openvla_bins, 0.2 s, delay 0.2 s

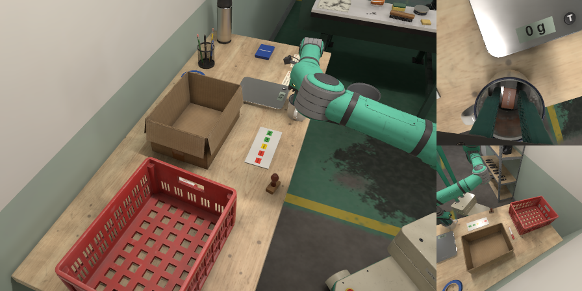R 326 -149 1409, 0 69 73, 75 -48 45, 30. Camera 953, 0 -69 -72

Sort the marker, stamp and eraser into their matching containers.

127 107 103 128 126 127 59
